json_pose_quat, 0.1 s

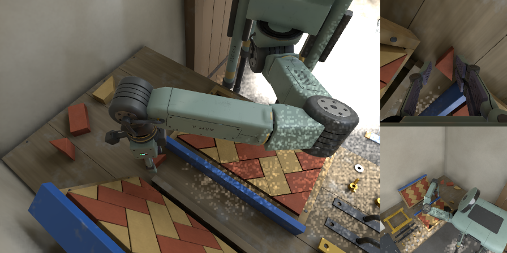R 671 -184 890, -1 -1 -100, -88 -47 1, 46. Base. Camera 860 20 1454, -48 -23 -84, -42 91 -1
{"arm": {"position": [0.671, -0.184, 0.890], "rotation": [0.004, 0.858, -0.513, -0.001], "gripper": 0.046}, "base": [0.000, 0.000, 0.000]}

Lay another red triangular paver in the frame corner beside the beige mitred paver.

{"arm": {"gripper": 0.026}}
